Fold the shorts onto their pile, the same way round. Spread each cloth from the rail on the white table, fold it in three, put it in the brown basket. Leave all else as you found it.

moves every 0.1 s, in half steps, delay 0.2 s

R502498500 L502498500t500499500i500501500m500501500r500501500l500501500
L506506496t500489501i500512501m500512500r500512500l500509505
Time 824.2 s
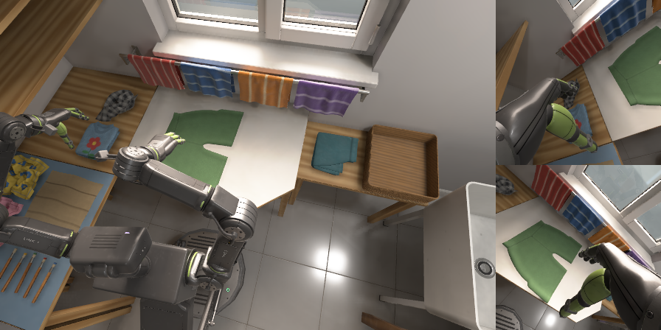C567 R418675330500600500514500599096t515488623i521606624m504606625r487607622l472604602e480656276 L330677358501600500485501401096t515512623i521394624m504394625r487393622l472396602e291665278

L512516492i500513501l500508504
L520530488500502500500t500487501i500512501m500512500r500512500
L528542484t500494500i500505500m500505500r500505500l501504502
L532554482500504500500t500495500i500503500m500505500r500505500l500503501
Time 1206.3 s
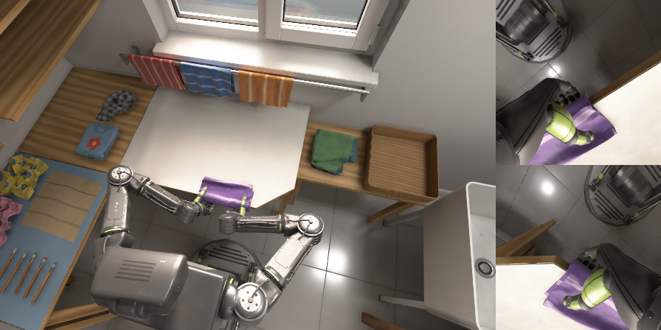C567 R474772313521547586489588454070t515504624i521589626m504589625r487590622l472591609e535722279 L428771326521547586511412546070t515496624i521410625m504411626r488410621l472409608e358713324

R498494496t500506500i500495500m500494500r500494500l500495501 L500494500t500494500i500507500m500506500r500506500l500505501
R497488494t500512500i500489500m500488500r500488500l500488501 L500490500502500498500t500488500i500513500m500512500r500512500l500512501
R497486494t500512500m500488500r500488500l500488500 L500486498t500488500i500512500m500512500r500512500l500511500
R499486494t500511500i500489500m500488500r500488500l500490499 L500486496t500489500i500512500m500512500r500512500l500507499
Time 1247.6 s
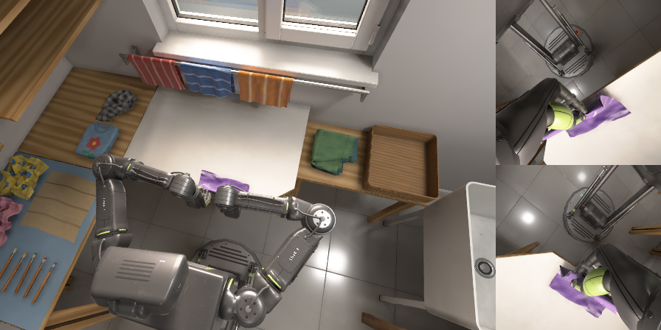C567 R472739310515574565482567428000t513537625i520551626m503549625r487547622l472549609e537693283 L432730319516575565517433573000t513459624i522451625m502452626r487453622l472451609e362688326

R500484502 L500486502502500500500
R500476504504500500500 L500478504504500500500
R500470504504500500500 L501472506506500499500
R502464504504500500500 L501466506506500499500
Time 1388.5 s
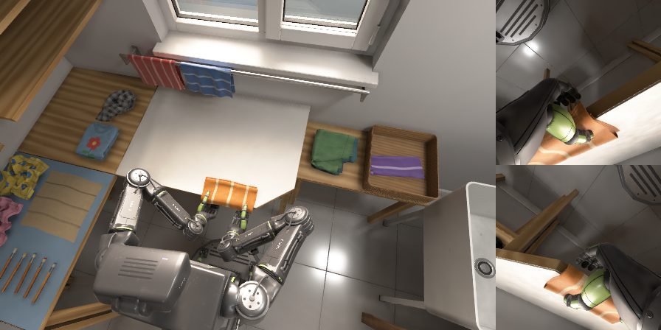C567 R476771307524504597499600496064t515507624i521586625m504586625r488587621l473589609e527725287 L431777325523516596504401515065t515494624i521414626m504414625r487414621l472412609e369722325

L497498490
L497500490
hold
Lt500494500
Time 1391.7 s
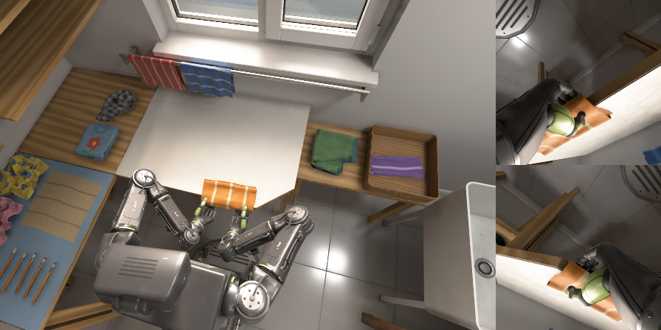C567 R476769307524502597499600498033t515524624i521571625m504572625r488569621l473571609e527725287 L430769321524503597501400503016t517456618i521426626m504423626r487432621l473430609e374724325

R500494498t502517495i500491498m500494499r500498500l500497500 L502486500t499501501i500516497m501515497r500503500l500503500
R500492496502500500500t499485505i500507503m500502502r500503500l500503500 L502482500t499504502i500515497m501514497
R500490496t498478506i500510503 L502480500t499505503i500514498
R500490498t498479505i500509502 L500486502504498500500t499507503i500500501r500502500l500502500
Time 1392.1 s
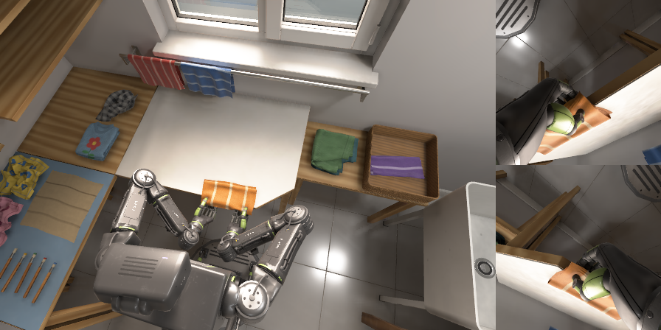C567 R476768307524501597500600499006t517542620i521561624m504565624r488567621l473568609e526724287 L430768320524502597501400502013t517456619i520438623m504418628r487435621l473433609e374724325

R500488500t499492501i500503500 L500486502t499508503i500497501m500519496
R500488498502500500500t500499500 L500484502504500498500t499509502i500496501
R500490498 L500478502t500508502i500496501m500521497
R500490498 Lt500503500i500498500m500523496
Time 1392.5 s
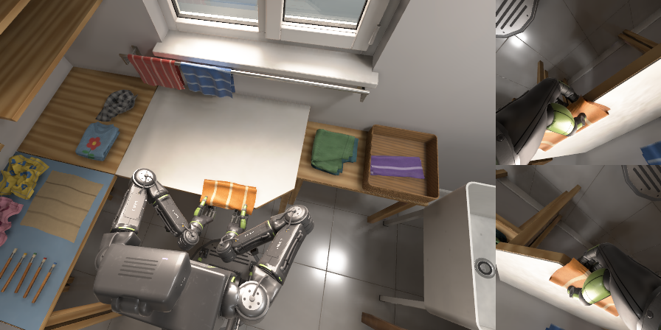C567 R476767307524501597500600499031t515523624i521570625m504569625r488570622l473572609e527724287 L430766320524502597501400502023t516463622i520437624m504413628r487437621l473435609e374723325

R500490498 L502486504506498497500t501493498i500503499m500528495
R500492498 Lt502484495i500509498m501532494
L502490504t502483494i500509497m501533493
L502490504504500498500t501489496i500506498
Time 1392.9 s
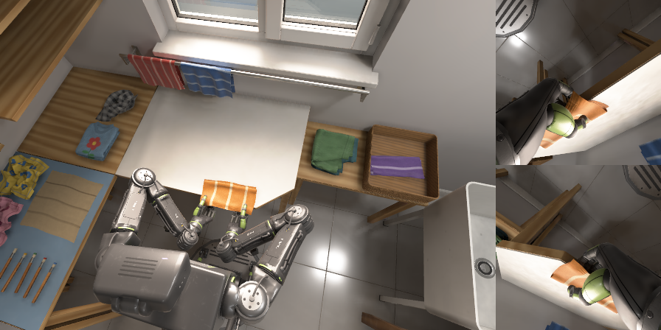C567 R476765307524500597500600500030t515524624i521569625m504569625r488570622l473572609e527723288 L430765320524502597501400501024t516461621i520438624m504407629r487437621l473435609e375723326

Lt500495498
L500498498500500500500
hold
hold
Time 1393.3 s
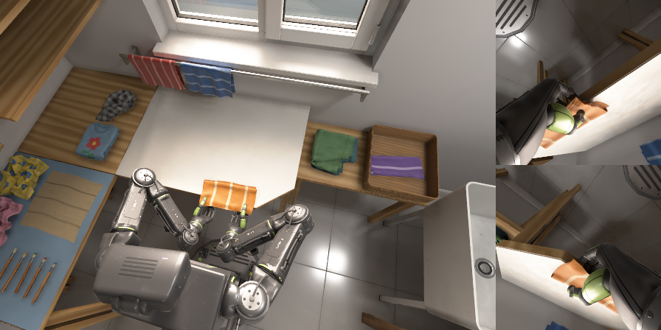C567 R476765307524500597500600500030t515524624i521569625m504569625r488570622l473572609e527723288 L430765320524503597502400502016t517456619i521441623m504408629r487437621l473435609e375723326

hold
hold
Rt500502500i500498500m500497500r500498500l500498500 L499494494
Rt500504500i500495500m500495500r500495500l500495500 L499494492
Rt500504500m500495500 L497494490
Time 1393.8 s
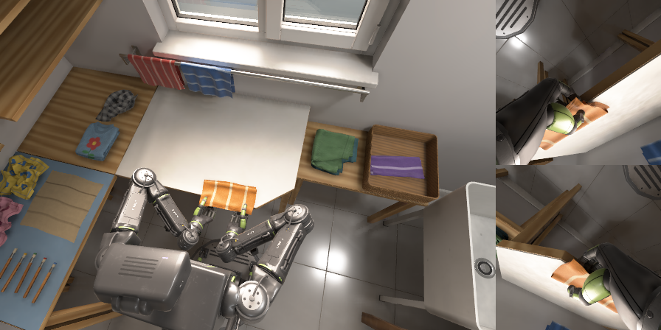C567 R476765307524500597500600500030t515524624i521569625m504569625r488570622l473572609e527723288 L430765320524503597502400502015t517455619i521441623m504409629r487437621l473435609e375723326

Rt500504500i500495500m500495500r500495500l500495500 L497494488
Rt500504500i500495500m500495500r500495500l500495500
Ri500495500m500495500r500495500l500495500 L497498490t501493497i500506498m500513497r500502500l500502500
Rt500503500i500495500m500494500r500495500l500495500 L498498496i500507498r500503500l500503500
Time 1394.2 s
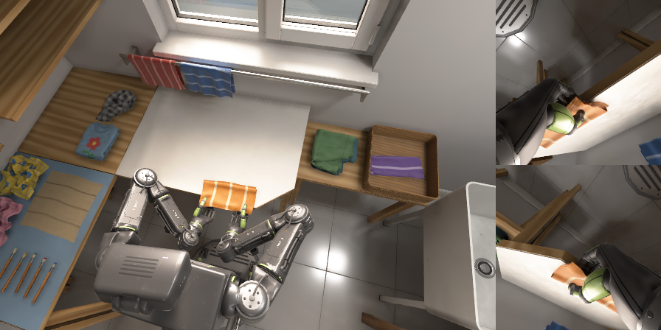C567 R476764307524500597500600500018t515529624i521563625m504562626r488563622l472565609e527723288 L430764319524501597501400501001t517456619i521440623m504438623r487437621l473435609e375723325

R500498504t500504500i500495500m500494500r500495500l500495500 Lt501492497r500503500l500503500
Ri500495500m500494500r500495500l500495500 L500496500t501491497i500508498m500503500r500503500l500503500
R500498500t500504500i500494500m500494500r500495500l500495500 L500494500m500504500
R500498500t500504500i500494500m500494500r500495500l500495500 L500494500t500490496i499510497r500502500l500502500
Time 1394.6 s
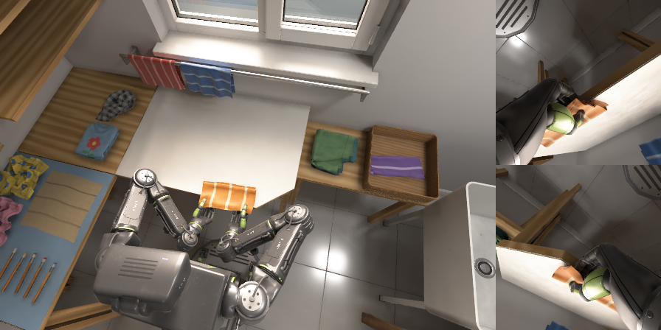C567 R476765308524500597500600500007t515533624i521557626m504555626r488557622l472559609e527723288 L430764319524502597502400501000t517455620i521440623m504441623r487441622l473439609e375723325

Rt500504500i500494499m500494499r500495500l500494500 L500494500t500489496m500505499r500503500l500503500
Rt500504500i500494499m500495499r500495500l500494500 Li499511497
Rt500506500i500494499r500495500l501495500 L500496500t501488495
Rr500496500 Li500512496m500505498r500502500l500502500
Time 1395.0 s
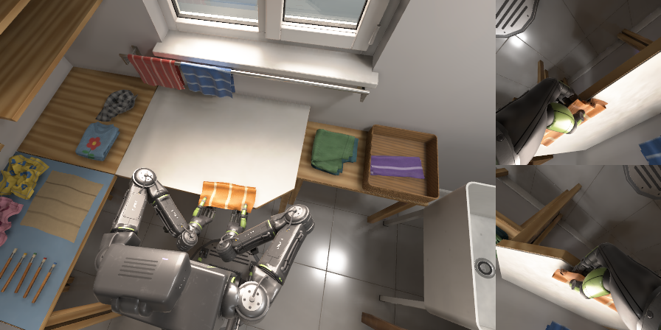C567 R476765308524500597500600500000t515535625i521552626m504550626r488551622l472552610e527722288 L430763319524502597502400502000t517455620i520440624m504443624r487444622l473442609e375722326

Rt501512497i499493498m500495498 Lt501487494i500513496
Rt502522491i498488495m501492496 Lr500502500
Rt503530487i498483493m501489495 Lt501486494m501505498l500501500
Rm501490495
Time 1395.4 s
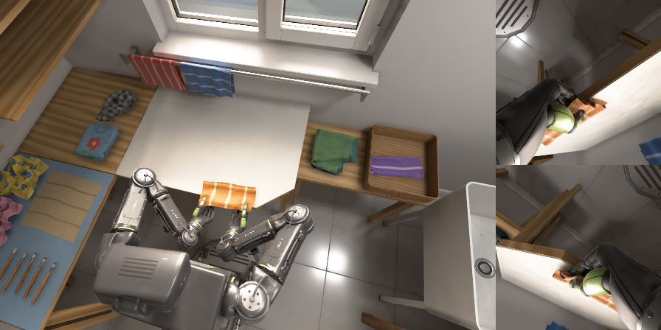C567 R476765308524500597500600500000t515536626i521550625m504549626r488547622l473549609e527722288 L430763319524502597502400502000t517456621i521441625m504444624r487445622l473444609e375722326

Li499513495m501506498r500501500l500501500
hold
Lt501485493r500501500
R500492502498500500500 L500492502498500500500l500501500
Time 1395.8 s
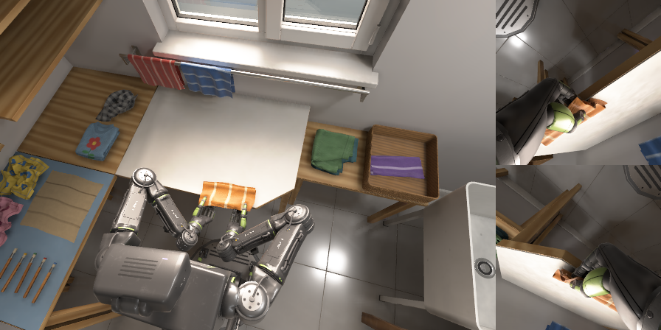C567 R476765308524500597500600500000t513535625i518549625m502548626r488547622l473549609e527722288 L430763319524502597502400502000t517456621i521441625m505444624r487446622l473445609e375722326

R501484506494500501500 L501484506496500500500
R503476512490500503500 L503476512492500501500
R504470518488500503500 L505472516490500501500
R504464524488500503500 L506466520490500501500
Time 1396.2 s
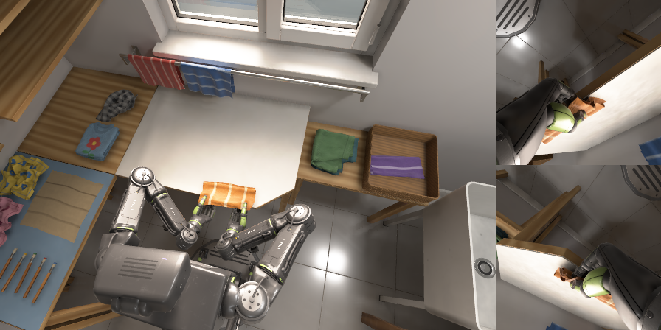C567 R476763309524503597499600497000t513535625i518549625m502548626r488547622l473549609e528721288 L430761320524504597502400504000t517456621i521441625m505444624r487447622l473446609e374721326

R504462524488500503500 L506462524490500501500
R506462524488500503500 L506462526490500503500
R506460526490500503500 L506460526490500503500
R506460526492500503500 L506462526492500503500
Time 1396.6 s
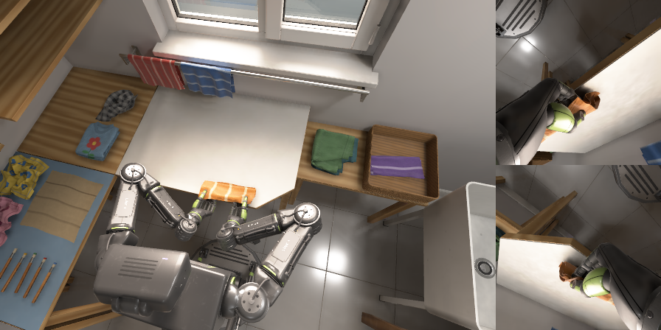C567 R477755315523514596497599486000t513535625i518549625m502548626r488547622l473549609e534711286 L432753326524514596503401513000t517456621i521441625m505444624r487447622l473446609e368712328

R506460526492500503500 L506462526492500501500
R507462527490500503500 L506462526490500503500
R507462527488500501500 L507462527490500503500
R507460527490500501500 L507464527490500503500
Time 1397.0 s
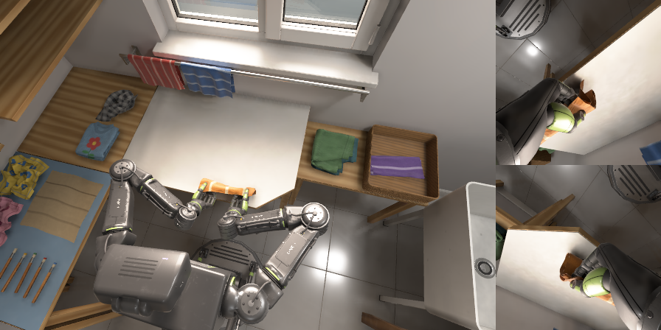C567 R479747321523521595495598479000t513535625i518549625m502548626r488547622l473549609e538703284 L433745332523521595505402521000t517456621i521441625m505444624r487447622l473446609e364704328

R507460527490500503500 L507462527490500503500
R504464526490500505500 L506464526490500503500
R504468522490500503500 L504468524490500501500
R504474518492500501500 L504476520492500501500
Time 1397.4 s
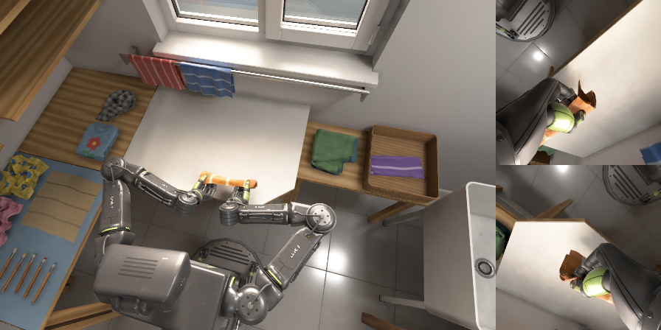C567 R480740327522530593493596471000t513535625i518549625m502548626r488547622l473549609e540696282 L435738338523530593507404529000t517456621i521441625m505444624r487447622l473446609e361698328

R503482514494500501500 L503482514
R503488506 L503488506498500500500
hold
R500498498
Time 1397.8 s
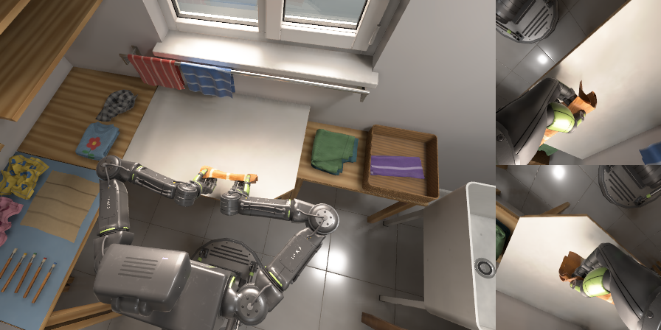C567 R481736331522534591492594467000t513535625i518549625m502548626r488547622l473549609e540694282 L435734342523533592508406532000t517456621i521441625m505445624r487447622l473446609e360696327

hold
hold
hold
hold
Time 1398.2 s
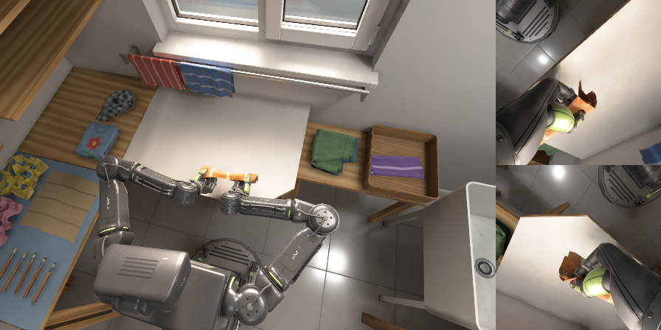C567 R481736331522534591492594467000t513535625i518549625m502548626r488547622l473549609e540694282 L436734342523534591508406533000t517456621i521441625m505445624r487447622l473446609e360695327

hold
hold
hold
hold
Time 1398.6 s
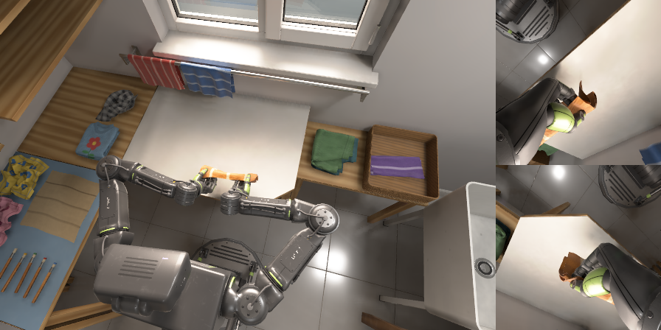C567 R481736331522534591492594467000t513535625i518549625m502548626r488547622l473549609e540694282 L435734342523534591508406533000t517456621i521441625m505445624r487447622l473446609e360695327

hold
B502497500
B504492499
B507486497
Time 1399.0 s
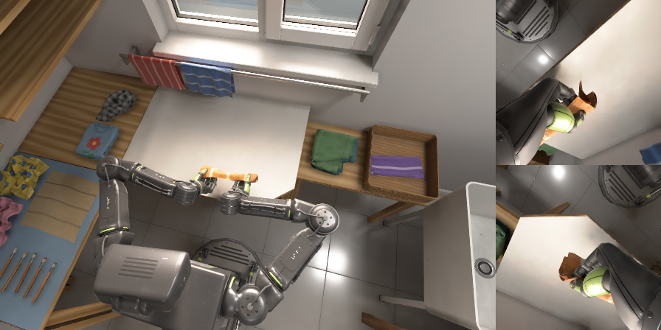C567 R481736331522534591492594467000t513535625i518549625m502548626r488547622l473549609e541694282 L436734342523534591507406533000t517456621i521441625m505445624r487447622l473446609e361695328

R506500499500500502500 B511480496
L506498497500500502500 B514474496
B517468495
R502498498 L502498500 B519464494
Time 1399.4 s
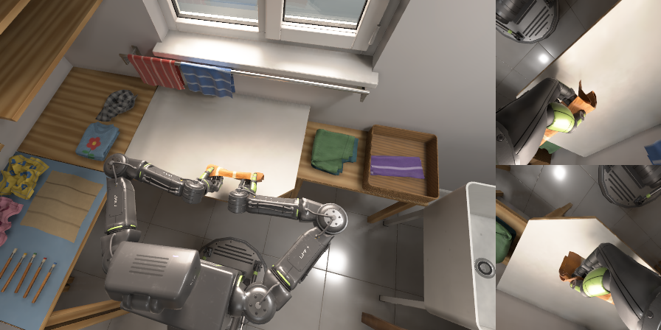C567 R491736333523534591492594467000t513535625i518549625m502548626r488547622l473549609e551694283 L446734344524534591508406533000t517456621i521441625m505445624r487447622l473446609e371695331

B521460493
B523455493
B525451492
B528447491
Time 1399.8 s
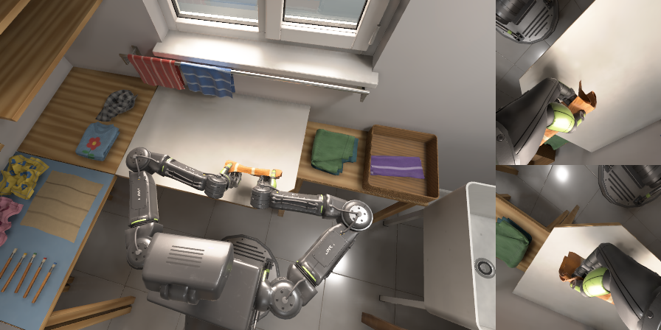C567 R513736336525534591491594467000t513535625i518549625m502548626r488547622l473549609e571694286 L468734348525534591509406533000t517456621i521441625m505445624r487447622l473446609e392695336

B530444491
B531441491
B531439490
B532438490
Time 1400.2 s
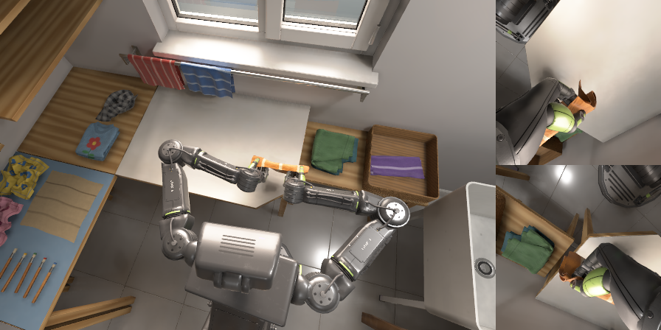C567 R539736340527534590490594467000t513535625i518549625m502548626r488547622l473549609e592694287 L494734353528534590510406532000t517456621i521441625m505445624r487447622l473446609e414695342

B533436489
B533436489
B533437490
B534436490
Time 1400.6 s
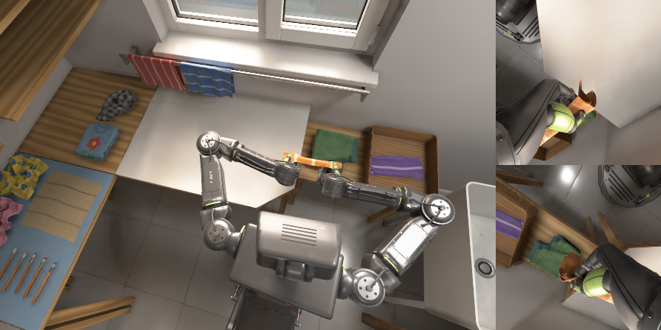C567 R577736344530534589489594468000t513535625i518549625m502548626r488547622l473549609e632694290 L533734359531534589511406532000t517456621i521441625m505445624r487447622l473446609e457695351

B532438490
B531440490
R497496497 B530442491
B529445491
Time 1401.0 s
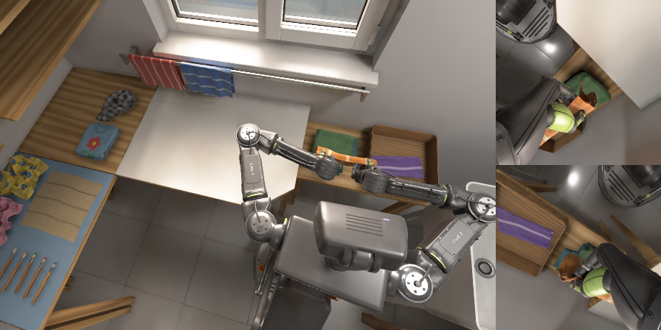C567 R611736346533534588488594468000t513535625i518549625m502548626r488547622l473549609e664694291 L567734363533534588512406532000t517456621i521441625m505445624r487447622l473446609e491695358

B527448491
B525453492
B523457493
B521461494
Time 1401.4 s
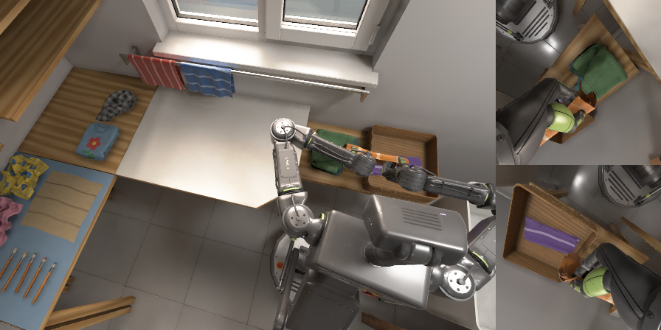C567 R640736347535534587487594469000t513535625i518549625m502548626r488547622l473549609e691694290 L596734365536534587513406531000t517456621i521441625m505445624r487447622l473446609e519695362

B518466494
B515471495
B512476496
B509481497
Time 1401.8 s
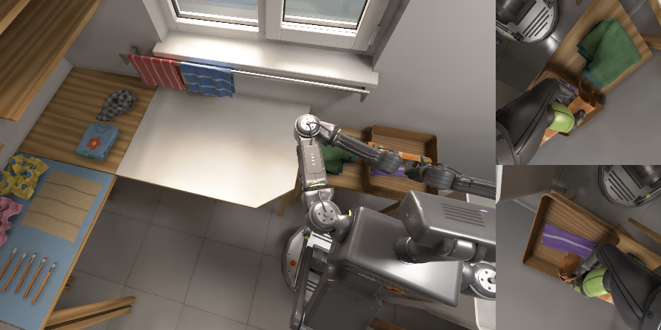C567 R659736348537534587486594469000t513535625i518549625m502548626r488547622l473549609e709694290 L616734366537534586514406531000t517456621i521441625m505445624r487447622l473446609e539695365

B507487498
B504494499
hold
hold
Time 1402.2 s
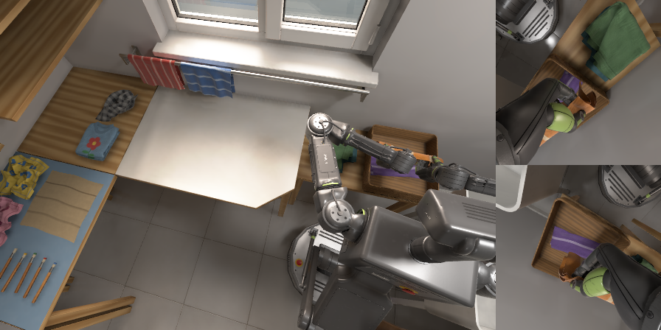C567 R666736348537534586486594469000t513535625i518549625m502548626r488547622l473549609e716694290 L623734366538534586514406531000t517456621i521441625m505445624r487447622l473446609e546695366

hold
hold
hold
hold
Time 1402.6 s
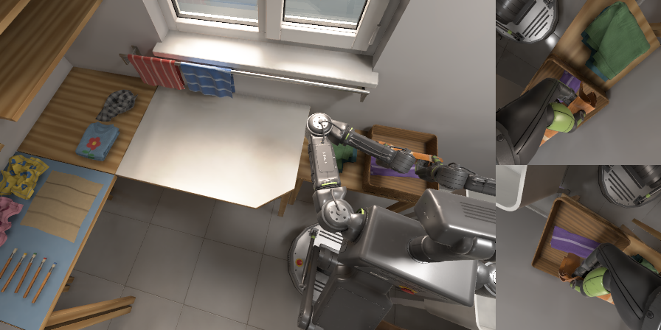C567 R665736348537534586486594469000t513535625i518549625m502548626r488547622l473549609e716694290 L622734367538534586514406531000t517456621i521441625m505445624r487447622l473446609e546695366

hold
hold
hold
hold
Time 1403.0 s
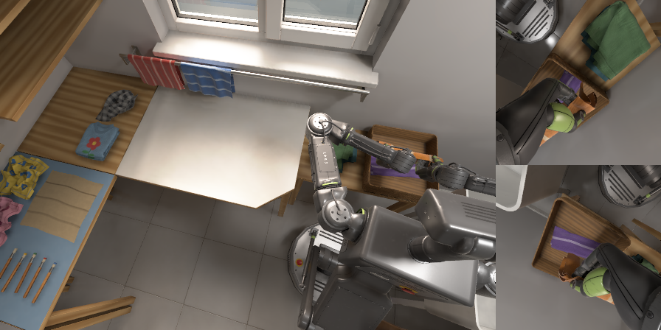C567 R666736348537534586486594469000t513535625i518549625m502548626r488547622l473549609e716694290 L623734367538534586514406531000t517456621i521441625m505445624r487447622l473446609e546695366

R505498505 L505498505
R514500513498498501500 L511500511498498501500
R520502521498496501500 L519502518496496501500
R526504526498496501500 L524504520498496501500
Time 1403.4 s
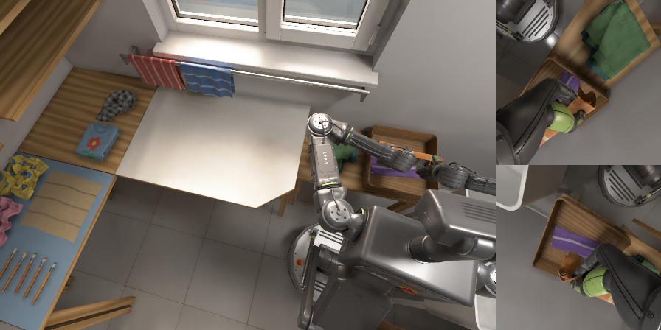C567 R667736350537535586486594468000t513535625i518549625m502548626r488547622l473549609e716694289 L624734368537535586514406532000t517456621i521441625m505445624r487447622l473446609e547695366

R531506531496496501500 L528506526498496501500
R532508535496494501500 L528508528496494501500
R530510535496494501500 L529510529496494501500
R532512535496494501500 L529512529497496503500
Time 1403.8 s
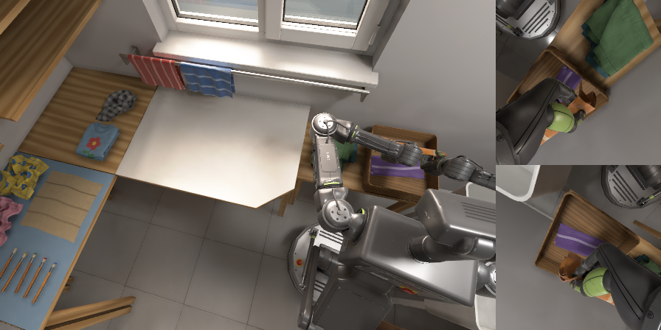C567 R673738356534537586486593466000t513535625i518549625m502548626r488547622l473549609e718695287 L629736373534537586513407534000t517456621i521441625m505445624r487447622l473446609e550696366

R530512533496494501500 L526514528497496503500
R530512533496496501500 L526514526496494501500
R528514534496496501500 L524514527496494501500
R525516532496494501500 L524514527496496501500
